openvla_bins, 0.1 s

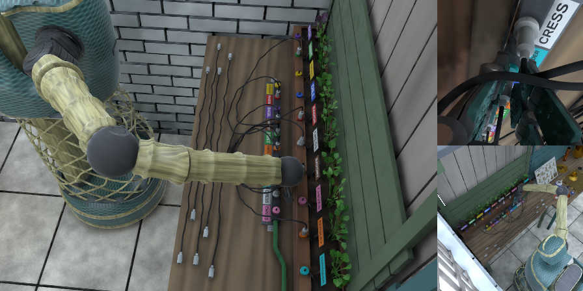R 198 110 1357, 3 16 99, -100 -7 4, 13. Base. Camera 1246, 0 -57 -82

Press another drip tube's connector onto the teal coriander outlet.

128 130 131 126 128 128 0 128 128 128
